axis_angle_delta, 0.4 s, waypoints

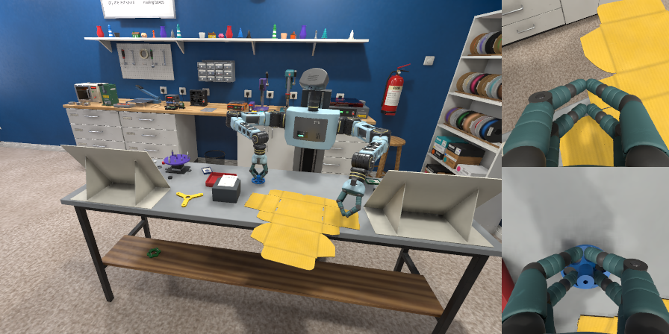R 436 -224 31, 0 0 -100, -16 99 0, 1, tips 19 -10 128, 19 6 127, -19 16 130, -19 -16 131. L 741 223 89, 59 -16 -79, -25 -97 0, 0, tips 19 7 130, 19 -6 130, -19 -5 130, -19 9 131. Base. Camera 1596 109 637, -86 -28 -42, -32 95 2

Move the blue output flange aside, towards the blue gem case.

right position: -6.3 -5.3 1.0; gripper: 0.0; thumb: 0.0 0.1 0.0; index: 0.0 -0.1 0.0; middle: 0.0 -1.1 -0.4; ring: 0.0 1.1 -0.4
left position: -0.1 0.0 0.1; rotation: 0.92 -0.36 0.16 0.1; gripper: 0.0; thumb: 0.0 -0.2 -0.1; index: 0.0 0.3 -0.2; middle: 0.0 0.4 -0.1; ring: 0.0 -0.3 -0.1
